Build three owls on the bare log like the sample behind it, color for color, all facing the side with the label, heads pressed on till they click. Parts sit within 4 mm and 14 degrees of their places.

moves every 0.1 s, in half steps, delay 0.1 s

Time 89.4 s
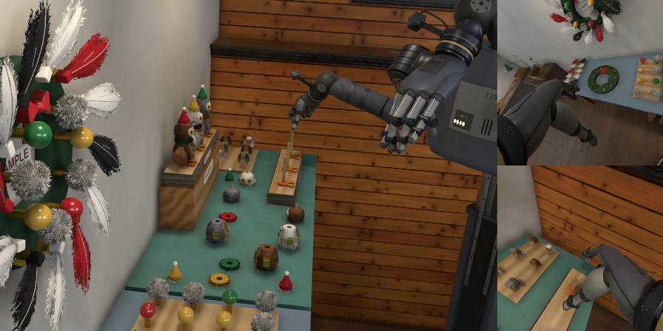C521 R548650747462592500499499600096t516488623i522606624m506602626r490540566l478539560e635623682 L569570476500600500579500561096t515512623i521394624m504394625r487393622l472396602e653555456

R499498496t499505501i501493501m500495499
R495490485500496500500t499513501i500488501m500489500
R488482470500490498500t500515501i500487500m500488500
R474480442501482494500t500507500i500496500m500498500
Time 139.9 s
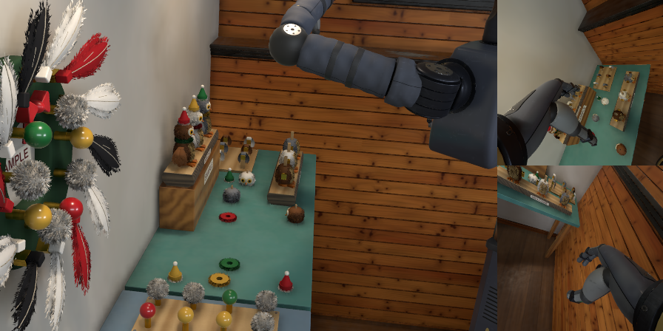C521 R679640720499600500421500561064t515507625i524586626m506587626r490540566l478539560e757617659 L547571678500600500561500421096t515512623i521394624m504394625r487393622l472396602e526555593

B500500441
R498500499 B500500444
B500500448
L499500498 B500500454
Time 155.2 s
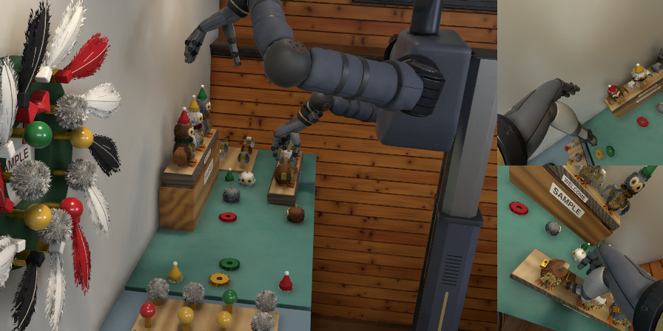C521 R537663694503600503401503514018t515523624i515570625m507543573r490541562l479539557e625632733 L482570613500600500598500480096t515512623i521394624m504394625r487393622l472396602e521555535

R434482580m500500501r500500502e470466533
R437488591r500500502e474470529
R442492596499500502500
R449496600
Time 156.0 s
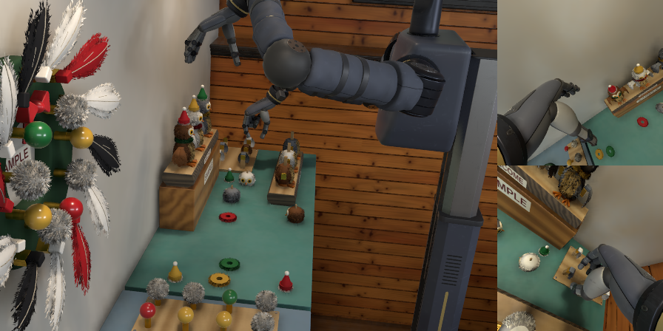C521 R513659735502600501401502513019t515523624i515571625m507543574r490541565l478539559e614620744 L482570613500600500598500480096t515512623i521394624m504394625r487393622l472396602e521555535

R482512609501500503500
R489518609
R497522608499500502500
R503530600
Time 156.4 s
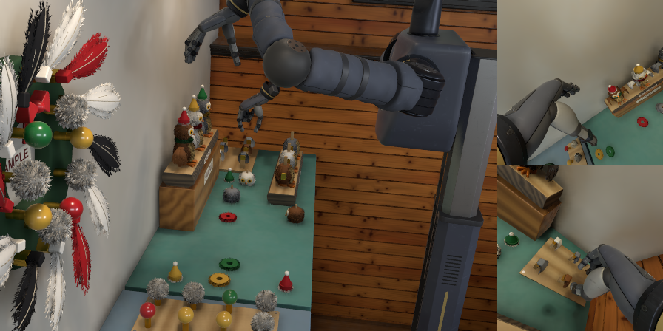C521 R509661756501600501401501512019t515523624i515571625m507543574r490541565l478539559e612617745 L482570613500600500598500480096t515512623i521394624m504394625r487393622l472396602e521555535

R508534585501500503500
R506534554
R506528526
R502514508
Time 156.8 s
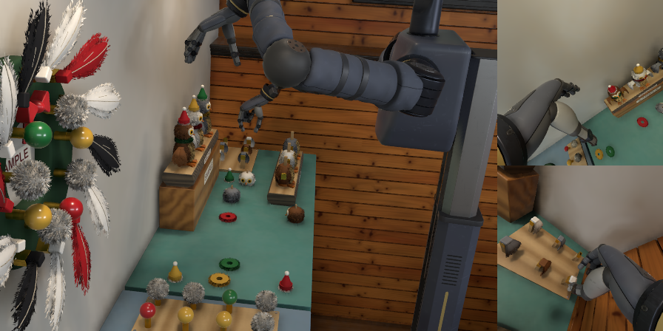C521 R510668774500600500401500512019t515523624i515571625m507543574r490541565l478539559e608617745 L482571613500600500598500480096t515512623i521394624m504394625r487393622l472396602e521555535

R502504501
hold
hold
R499516502t500504500i500495500
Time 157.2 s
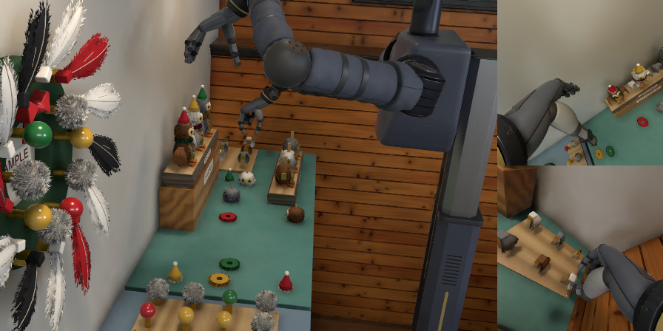C521 R511670775500600500401500512019t515523624i515571625m507543574r490541565l478539559e608617745 L482571613500600500598500480096t515512623i521394624m504394625r487393622l472396602e521555535

R499532502
R498530499t500504500i500495500
R500518500t500504500i500495500
R502508501i500495500
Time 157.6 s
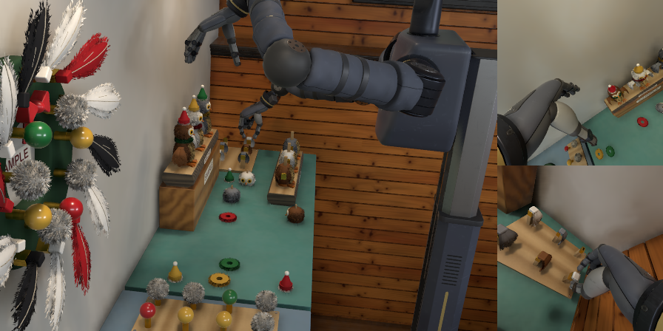C521 R510675776500600500401500512013t515527624i515566625m507543574r490541565l478539559e607619744 L482571613500600500598500480096t515512623i521394624m504394625r487393622l472396602e521555535

Rt500504500i501495500
Rt500504500i501495500
Rt500504500
Rt500502500i500496499
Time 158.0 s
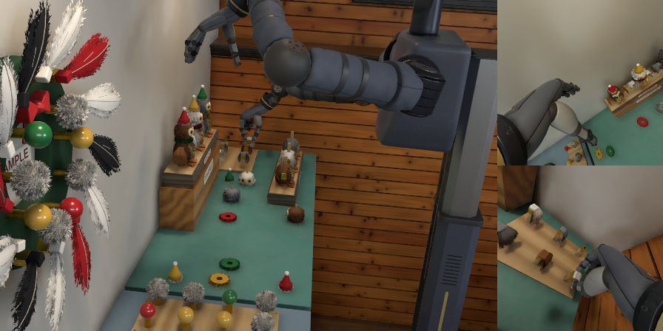C521 R510676776500600500401500512007t515531624i516561626m507544574r490541565l478539559e607619743 L482570613500600500598500480096t515512623i521394624m504394625r487393622l472396602e521555535

Rt500507498i501491497m500500498r500500499l501501499
R500498500t501513496i502487495m500500497r500500497l501500497
R500488500t501514495i502487495m500500497l501500497
R501474498t501515495i502486495m500500497r500500497l501500497
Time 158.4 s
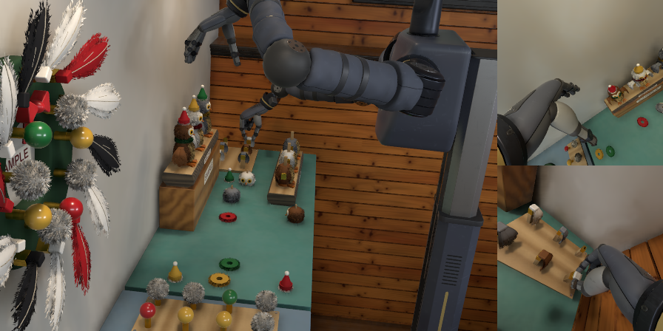C521 R510676776500600500401500512005t515532624i516559625m507544572r490541564l479539558e607619743 L482571613500600500598500480096t515512623i521394624m504394625r487393622l472396602e521555535

R502456497t501514496m500500497r500500497l501500497
R506442490m500500497
R519428470m500500497r500500497l500500498
R537420447501500498500
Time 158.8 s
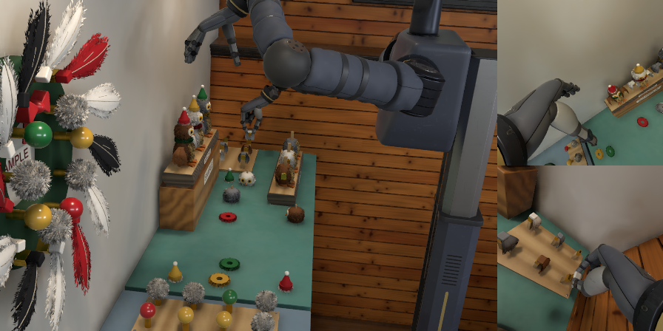C521 R511667775500600500401500512003t515533624i516558625m507544569r490540560l479539555e609616746 L482571613500600500598500480096t515512623i521394624m504394625r487393622l472396602e521555535

R552432424m500500497r500501497l500501498
R560448410501502498500
R565468401503502499500m500500497
R564482398m500501498r499501499l500501499
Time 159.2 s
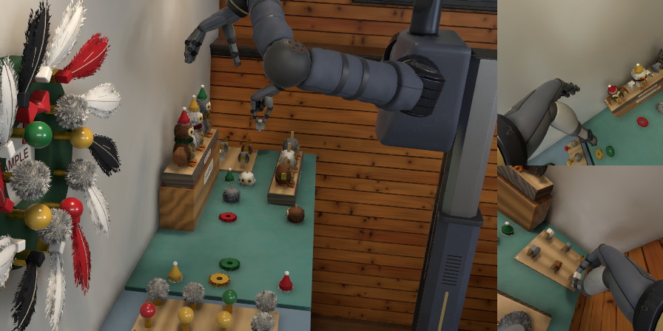C521 R523652757500600503401500513002t515533624i516558625m507544565r490541557l479540552e628605751 L482570613500600500598500480096t515512623i521394624m504394625r487393622l472396602e521555535

R565496397501502498500e558488494
R567504398e553510484
R564518403501502498500m500500499r500501499l500501499
R556528412
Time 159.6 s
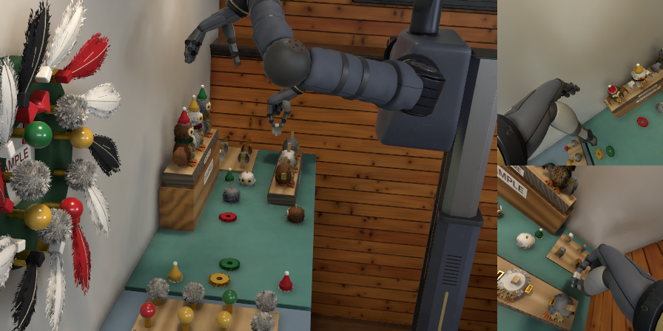C521 R535651738500600504401500514003t515534624i516558625m507545563r490542557l478541551e638605750 L482571613500600500598500480096t515512623i521394624m504394625r487393622l472396602e521555535

R539534439
R523534467
R511522485500500500500
R503508495
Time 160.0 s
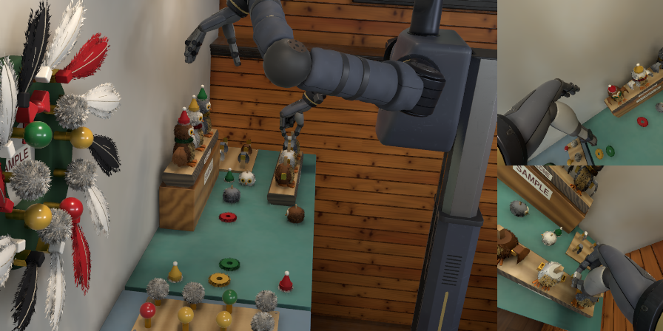C521 R544657724501600505401500515003t515534624i516558625m507545562r490543556l478542551e644611745 L482570613500600500598500480096t515512623i521394624m504394625r487393622l472396602e521555535

hold
hold
hold
R499504502501500498500
R499510502
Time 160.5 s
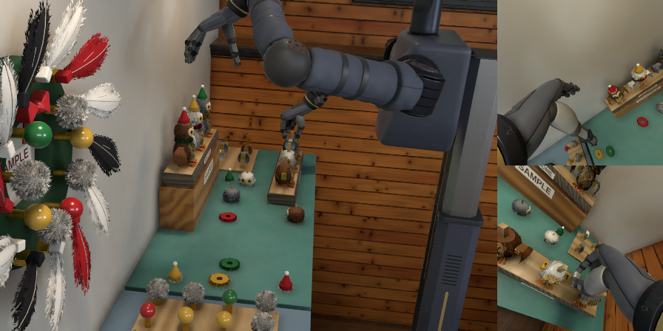C521 R544658723501600505401500515003t515534624i516558625m507545562r490543556l478542551e645612744 L482571613500600500598500480096t515512623i521394624m504394625r487393622l472396602e521555535

R498512499501498498500
R498512499
R499510502503500499500
R500512500
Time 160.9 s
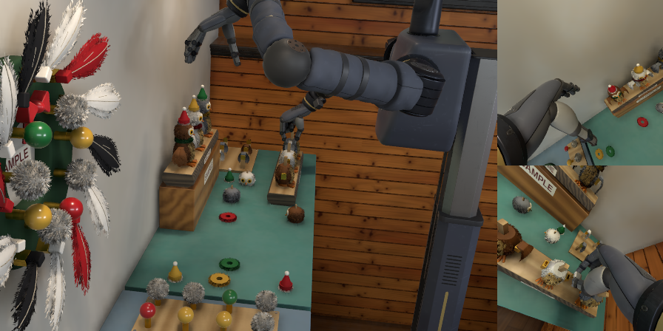C521 R544661724502600506401501514003t515534624i516558625m507545562r490543556l478542551e644612744 L482571613500600500598500480096t515512623i521394624m504394625r487393622l472396602e521555535

R498512499501500498500
R498510499
R500510500501500498500
R500510500t502513496
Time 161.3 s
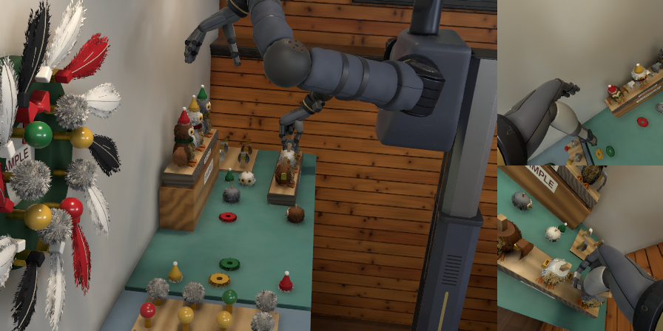C521 R544663724503600507401502514003t515534624i516558625m507545562r490543556l478542551e643614743 L482571613500600500598500480096t515512623i521394624m504394625r487393622l472396602e521555535

R500510500
R500510500
R500510500
R500510500
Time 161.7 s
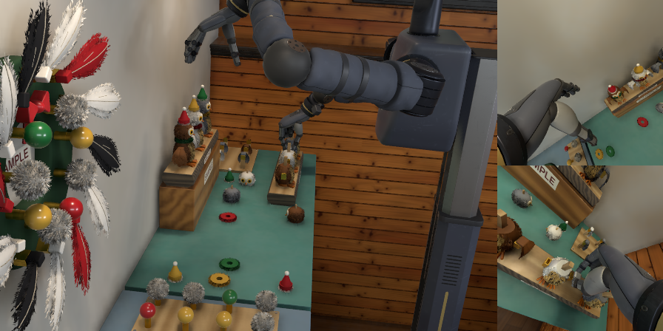C521 R544666724503600507401502514003t515534624i516558625m507545562r490543556l478542551e643615743 L482570613500600500598500480096t515512623i521394624m504394625r487393622l472396602e521555535

R500510500
R500510500
R500508500
R500504500
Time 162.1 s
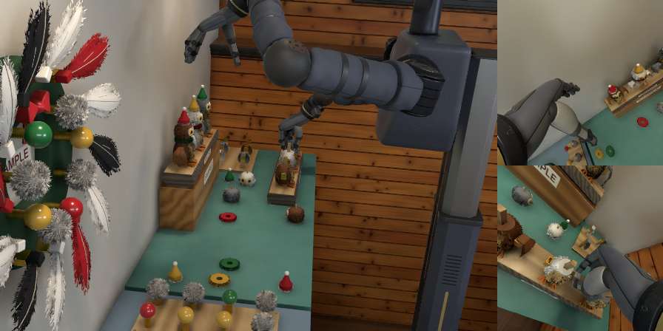C521 R544668724504600507401502514003t515534624i516558625m507545562r490543556l478542551e643616742 L482571613500600500598500480096t515512623i521394624m504394625r487393622l472396602e521555535

hold
hold
R500498500t501507498i501494498
Rt499500500i500499500
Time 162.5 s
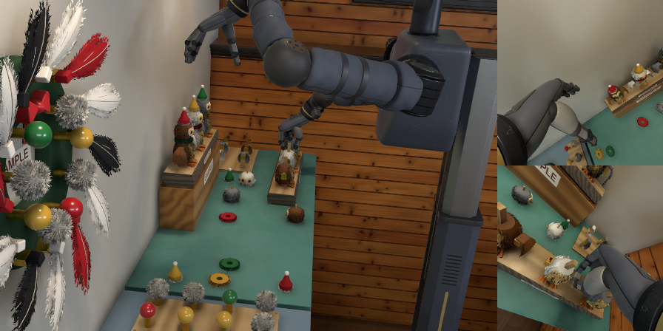C521 R544668724503600507401502514003t515533624i516558625m507545562r490543556l478542551e643616742 L482571613500600500598500480096t515512623i521394624m504394625r487393622l472396602e521555535

R500498500t500498500i500501500
Rt500497500i500502500
Rt501497500i500504500
Rt500495500i499507500m500500502r500499502l500499501
